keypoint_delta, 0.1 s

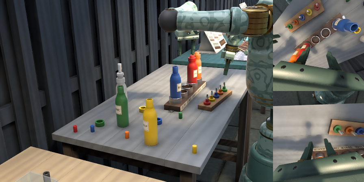R 474 487 1684, -18 98 5, -29 -1 -96, 38. L 235 341 1563, -2 99 12, -98 1 -21, 57. Base. Camera 593, -2 32 95, 100 5 0

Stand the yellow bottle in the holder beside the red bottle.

R483498471497500497501499496 L475501449502501508505501484 B500500500
